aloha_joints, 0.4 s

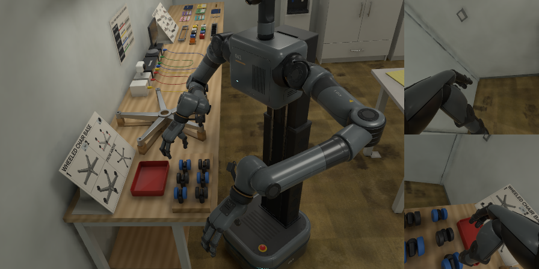R joints 9 39 -45 132 5 -89 61, 448 -118 166, -6 0 -100, 100 -4 -6, 68, tips 16 5 123, 27 89 125, 6 89 124, -13 41 67. L joints 28 83 -31 91 -104 50 -164, 594 379 244, 0 0 -100, -100 0 0, 96, tips 17 13 122, 29 -106 123, 6 -107 125, -18 -107 121. Torso joints 787. Base. Camera 916 841 1032, -43 -68 -60, -80 59 -9
[0.489, 1.445, -0.545, 1.587, -1.824, 0.868, -2.855, 1.00, 0.017, 0.013, 0.122, 0.029, -0.106, 0.123, 0.006, -0.107, 0.125, -0.018, -0.107, 0.121, 0.159, 0.686, -0.785, 2.306, 0.081, -1.557, 1.058, 0.71, 0.016, 0.005, 0.123, 0.027, 0.089, 0.125, 0.006, 0.089, 0.124, -0.013, 0.041, 0.067, 0.787, 0.000, 0.000, 0.000]

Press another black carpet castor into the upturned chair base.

[0.489, 1.445, -0.544, 1.586, -1.822, 0.868, -2.856, 1.00, 0.017, 0.013, 0.122, 0.029, -0.106, 0.124, 0.006, -0.107, 0.125, -0.018, -0.107, 0.121, 0.156, 0.671, -0.801, 2.283, 0.052, -1.551, 1.081, 0.71, 0.016, 0.004, 0.123, 0.027, 0.089, 0.125, 0.006, 0.089, 0.125, -0.013, 0.040, 0.066, 0.787, 0.000, 0.000, 0.000]
